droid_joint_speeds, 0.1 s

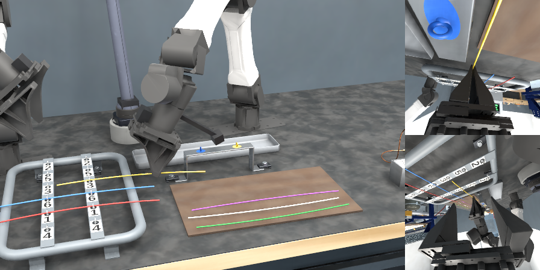R joints -6 -35 126 82 51 -73, 198 -241 993, 16 61 -78, -94 34 7, 75. L joints 48 16 106 37 66 -45, 290 -19 890, -8 -51 -86, 99 -14 -1, 2. Camera 1214 -282 1377, -86 34 -39, 37 93 -2

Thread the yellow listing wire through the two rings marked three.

[0.00, 0.00, 0.00, 0.00, 0.00, 0.00, 0.00, 0.02, 0.07, -0.09, 0.00, 0.02, 0.04, 0.99]
